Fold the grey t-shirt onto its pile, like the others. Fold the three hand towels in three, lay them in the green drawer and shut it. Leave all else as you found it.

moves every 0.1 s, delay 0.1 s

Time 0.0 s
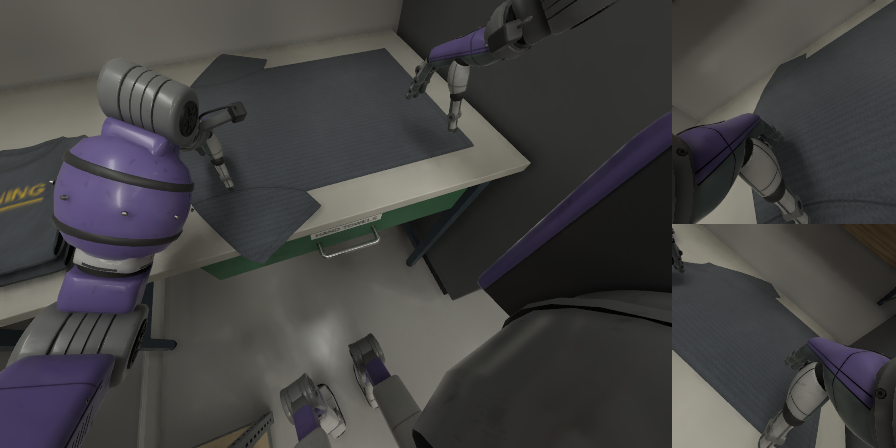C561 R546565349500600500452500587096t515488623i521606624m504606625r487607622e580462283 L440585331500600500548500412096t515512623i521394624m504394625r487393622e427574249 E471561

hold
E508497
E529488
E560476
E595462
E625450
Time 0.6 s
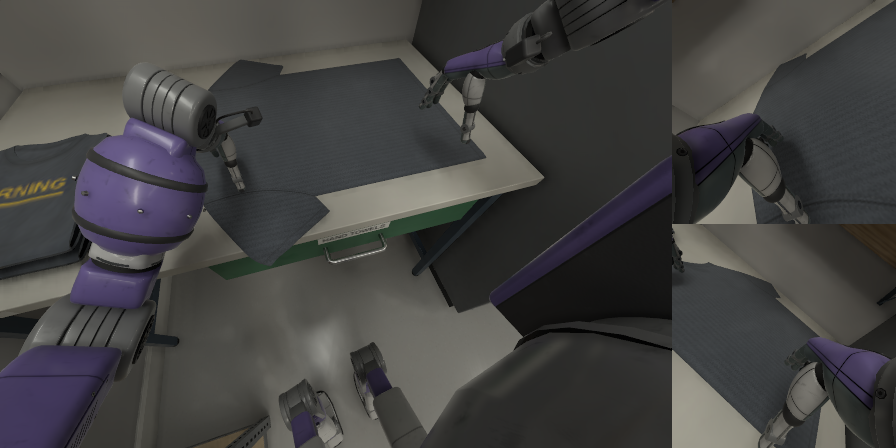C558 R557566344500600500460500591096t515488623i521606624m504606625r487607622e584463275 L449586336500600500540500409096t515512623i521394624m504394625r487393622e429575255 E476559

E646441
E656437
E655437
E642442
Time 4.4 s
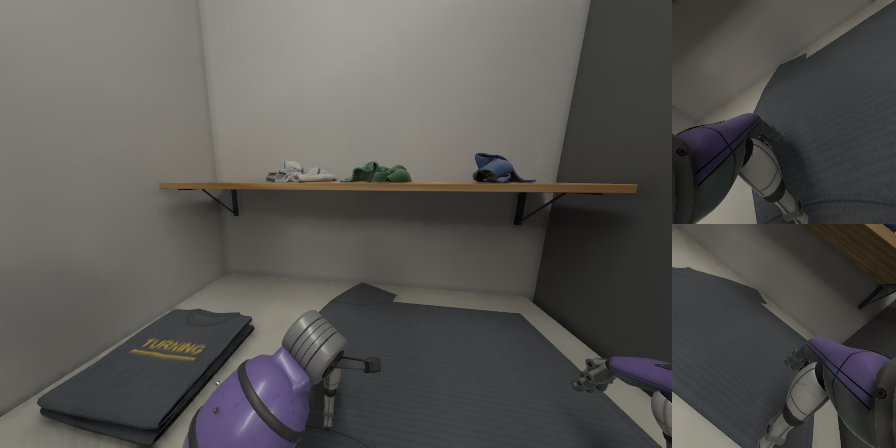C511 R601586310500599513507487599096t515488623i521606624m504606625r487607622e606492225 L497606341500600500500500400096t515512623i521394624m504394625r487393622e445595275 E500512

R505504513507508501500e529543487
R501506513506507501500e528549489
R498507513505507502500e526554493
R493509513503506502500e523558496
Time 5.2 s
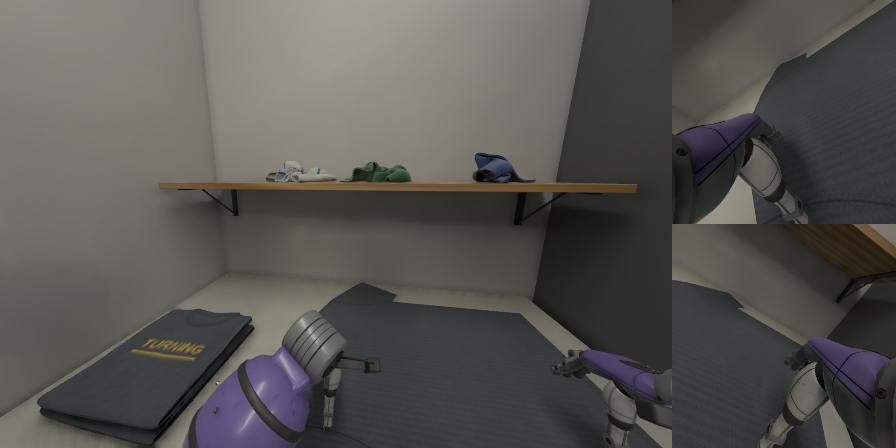C511 R599591321499597524526477594096t515488623i521606624m504606625r487607622e626533220 L497606341500600500500500400096t515512623i521394624m504394625r487393622e445595275 E500512

R476507510495498499500
R473506509494496499500
R470504508494495499500e486548529
R469501506494494498500e482544530
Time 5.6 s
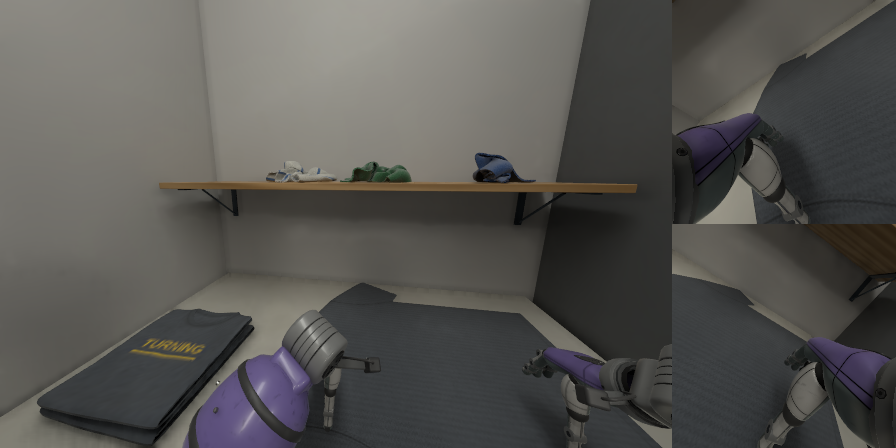C511 R589594325499598518524483596096t515488623i521606624m504606625r487607622e624557229 L497606341500600500500500400096t515512623i521394624m504394625r487393622e445595275 E500512

R467499504494493499500e479540531
R468497502494493499500e478533530
R470497500494492499500e478527528
R473495500495492499500e479521525
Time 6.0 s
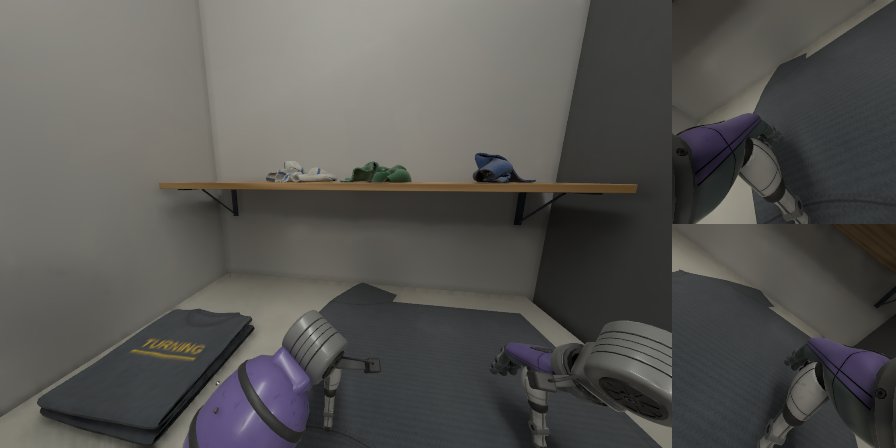C511 R576594326499600509515491599096t515488623i521606624m504606625r487607622e617573241 L497606341500600500500500400096t515512623i521394624m504394625r487393622e445595275 E500512

R476495499495493499500e480517522
R480495499496494500500e483513518
R485496499497495500500e487509514
R490497499498496500500e491506510
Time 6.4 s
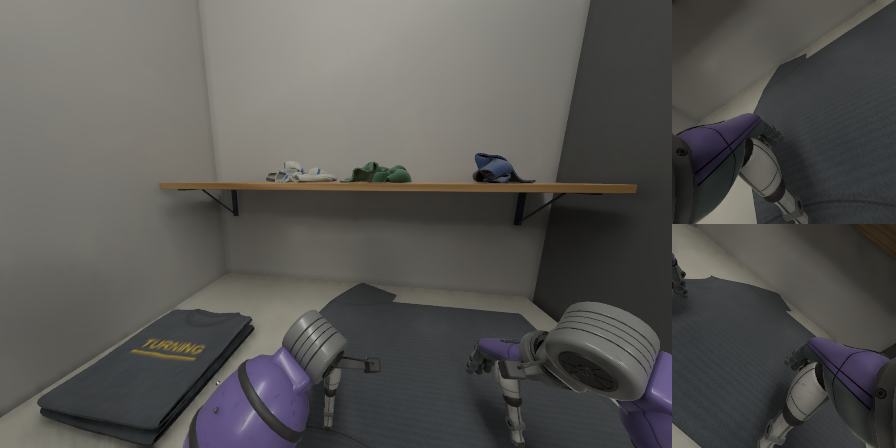C511 R566592326500600502504498600096t515488623i521606624m504606625r487607622e608581250 L497606341500600500500500400096t515512623i521394624m504394625r487393622e445595275 E500511

R494498499e494503506
hold
hold
hold
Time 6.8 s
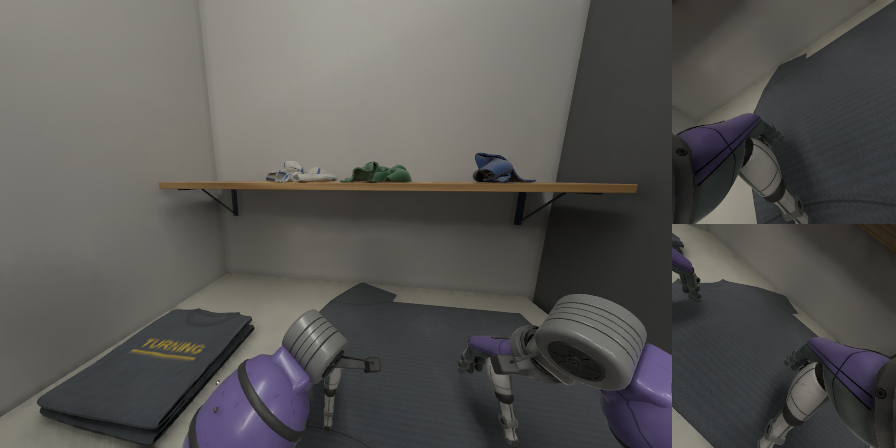C511 R563591325500600500501500600096t515488623i521606624m504606625r487607622e606582253 L497606341500600500500500400096t515512623i521394624m504394625r487393622e445595275 E500512

R500500500 L500499500
R500494500e498496500 L500494500e506498497
R500486500e497489501 L500485500e512494493
R500477500e496483501 L500477500501500500500e515488492
R500472500e496479503 L500472500e516483494
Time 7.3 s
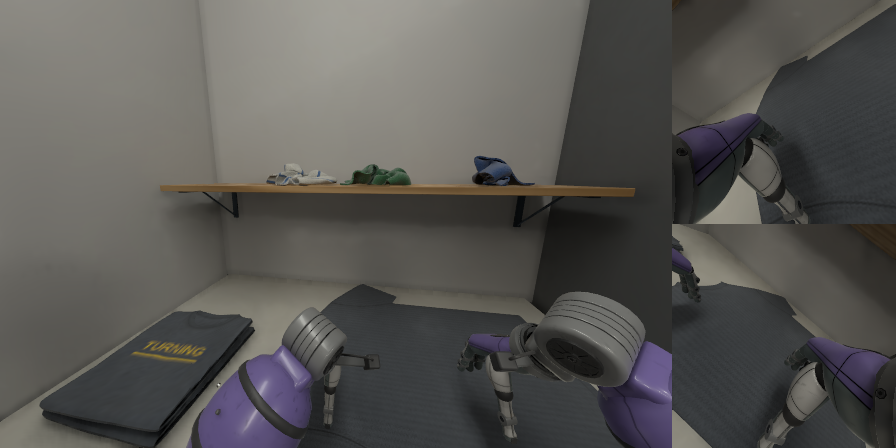C511 R563591326500600500501500600096t515488623i521606624m504606625r487607622e605584254 L497605342500600500500500400096t515512623i521394624m504394625r487393622e447597275 E500512

R500472500e496479503 L500473500e514481495
R500476501e497480501 L500476500e511481495
R500479500e497480499 L500479500e510481494
R500480500e497480498 L500480500e510481493
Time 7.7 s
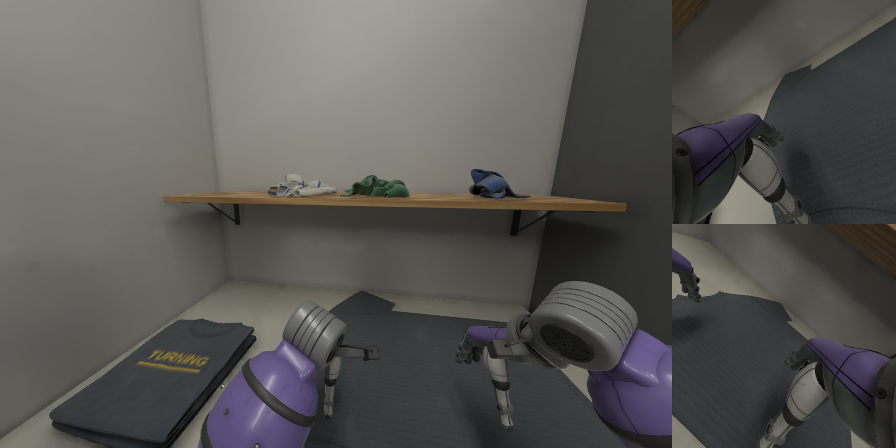C511 R563588328500600500501500600096t515488623i521606624m504606625r487607622e604584257 L497603344500600501500501400096t515512623i521394624m504394625r487393622e453599275 E500511

R500484500e497481495 L501484500e511482490
Re497489495 L500494500499500500500e510490490
Le508497493
hold
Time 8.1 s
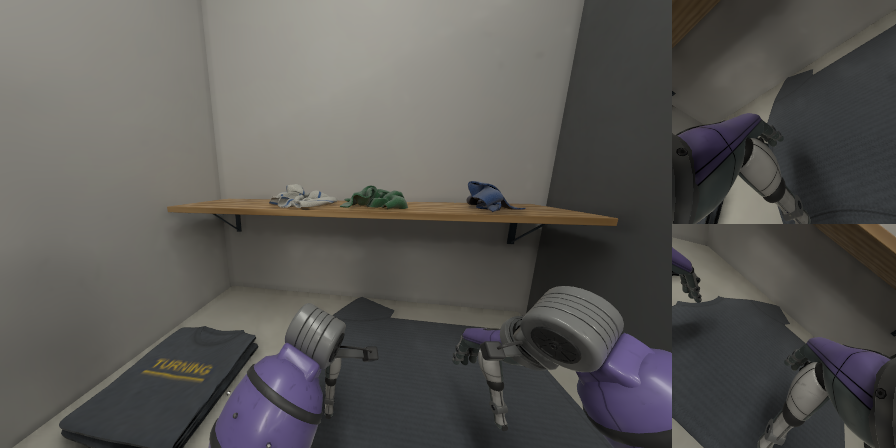C511 R563592330500600500501500600096t515488623i521606624m504606625r487607622e603585257 L497606346500600500500500400096t515512623i521394624m504394625r487393622e457600273 E500511

L500499500
hold
Rt500501500i500499500m500499500r500499500 Lt500499500i500501500m500501500r500501500
R503505499t500502501r500497500 L493502493t500497501r500503500e488503498
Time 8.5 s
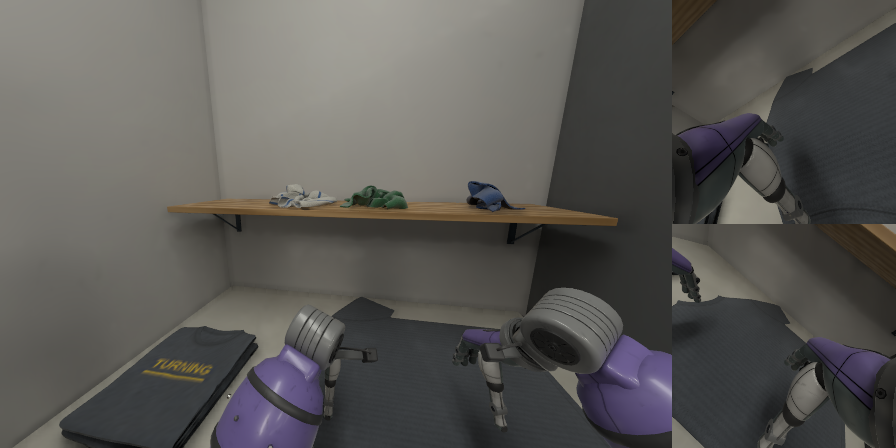C511 R563592330500600500501500600096t515488623i521606624m504606625r487607622e602585257 L497606346500600500500500400096t515512623i521394624m504394625r487393622e458600272 E500512

R508512497t500508502i500496501m500497500r500494500 L483505483t501500500i500503501e471507494
R511516496t500504501i500496501m500497500r500497500 L476508476t500496501i500504501m500505500r500505500e459508491
R512516496500499499500t500504501i500496501m500499500r500496500 L474508474t500492502i500506502m500502500r500506500e455506490
R511517496t500511502i500492502m500498501r500496500 L474508474t499497501i500502500r500502500e460506487
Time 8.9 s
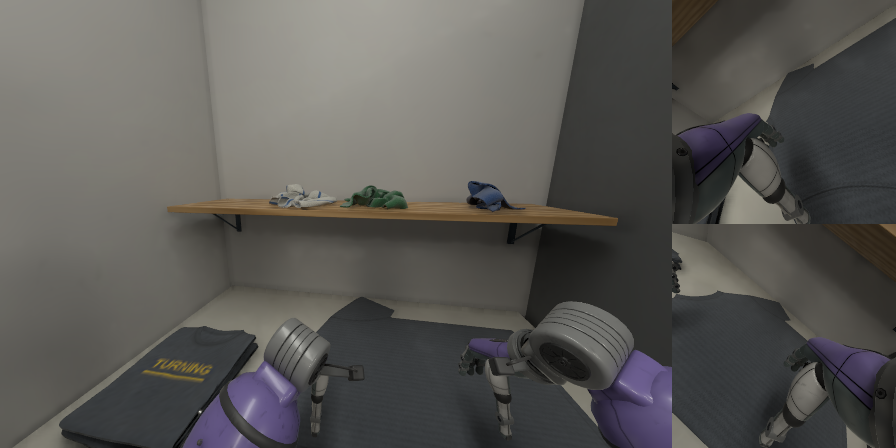C511 R566596329500600500501500600094t515494625i521601625m504603625r488602622e604586253 L490609339500600501500501400096t516509624i521398625m504397625r488398622e448603270 E500512

R512518496t500503500i500496500m500497500r500497500 L474509474t500495500i500505500m500504500r500504500e467508482
R512517496t500503500i500496500m500495500r500495500 L475509474i500503499m500505500r500505500
R513517497t500499499i500499499m500495500r500495500 L474508474i500504500m500506500r500505500
R511517497t500501499i500497499m500495500r500495500 L474508474t500497500i500504500m500505500r500505500
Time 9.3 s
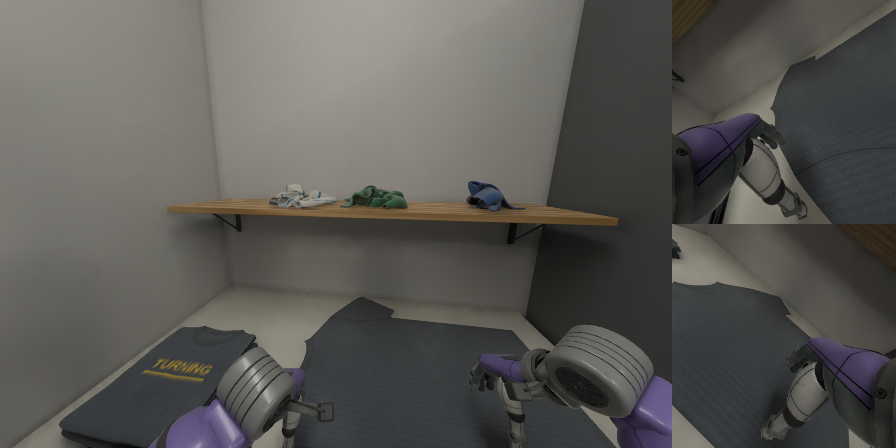C511 R571603327500600500500500600084t515499625i521596626m504600625r488597622e607587246 L479612328500600501500501400085t516503625i521404625m504401625r488404622e434606263 E500512

R511518496t500502500i500496500m500494500r500495500 L474509474t499495500i500505500m500505500r500505500
R512517496t500503500i500495500r500495500 L475509475m500505500r500505500
R512517496t500504500i500494500m500495500r500495500 L475508475t500496500i500504500m500505500r500505500
R512517497m500495500r500495500 L475508475t500496500i500505500m500505500r500505500
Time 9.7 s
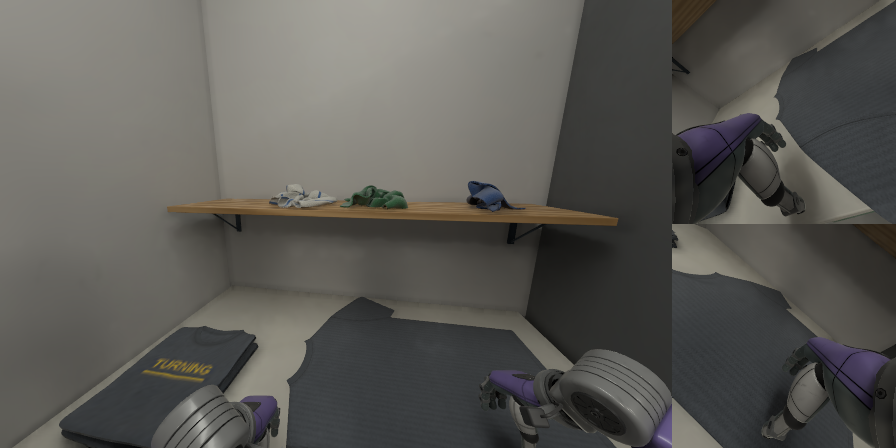C511 R576611326500600500500500600076t515501625i521591625m504594625r488590622e609588240 L469616318500600500500500400075t515498625i521409625m504407625r488409622e424609252 E500512

R512517497t500504500i500495500m500494500r500495500 L474509474500500501500t500495500i500505500m500505500r500505500
R499498499t500503500i500495500m500495500r500495500 L500499499500500500500i500505500m500505500r500505500
Rt500504500m500495500r500496500 Lt500496500i500505500m500505500r500504500
Ri500497500m500495500 L499500499t500496500m500505500
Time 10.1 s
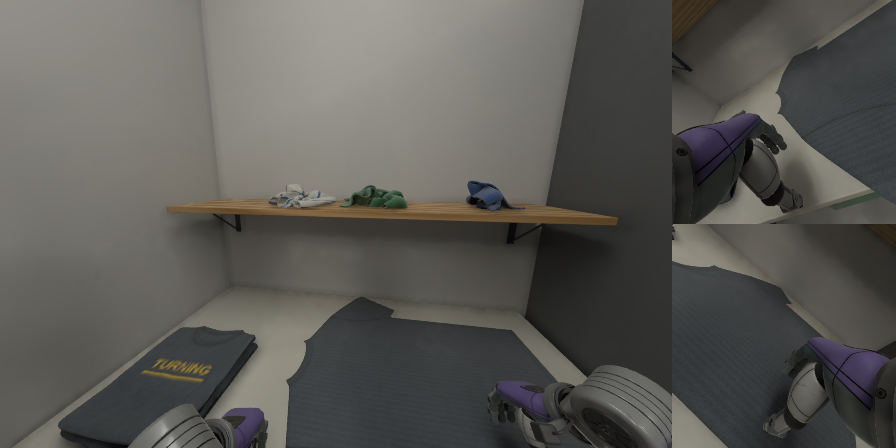C511 R578613325500600500500500600066t515505625i521584625m504587625r488584622e610588236 L466616314501600501499501400064t515493625i521415625m504413625r488415622e419610246 E500511

Rt500503500m500496500 Lt500496500
Rt500504500 Lt500494500i500504500
Rt500501500i500499500 Lt501487499i500508499m500504499
Rt500505500i500496500m500498500 Lt500492500i500505500m500503500 E509504
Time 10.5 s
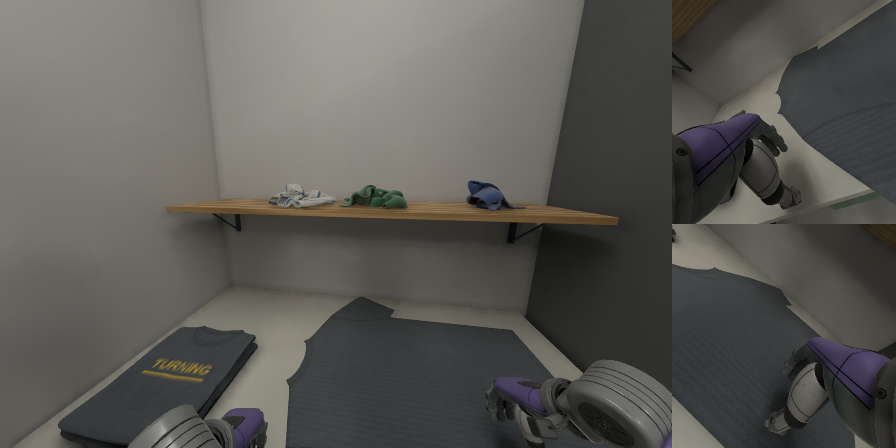C511 R577613325500600500500500600058t515509625i521582625m504583626r488583622e610588237 L466616314501600501499501400054t515488625i521419625m504417625r488417622e419610246 E500512

Rt500509499i500494499m500496499 Lt500494499i500502500 E530513
Rt500511499i500494499 E561526
Rt500510499i500496500 E595541
Rt500507499 E623553
